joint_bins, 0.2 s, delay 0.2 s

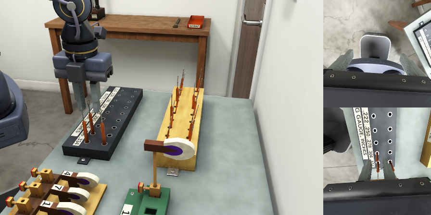R joints 36 -6 -5 123 -20 52 109, 243 -418 104, 0 0 -100, 66 -76 0, 24. L joints -42 24 2 83 -15 88 46, 378 -5 286, 0 0 -100, 0 -100 0, 110. Torso joints 468. Camera 23 -953 417, 54 68 -50, 78 -63 0

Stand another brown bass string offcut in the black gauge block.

121 140 139 102 129 147 140 57 128 128 128 128 128 128 128 255 128
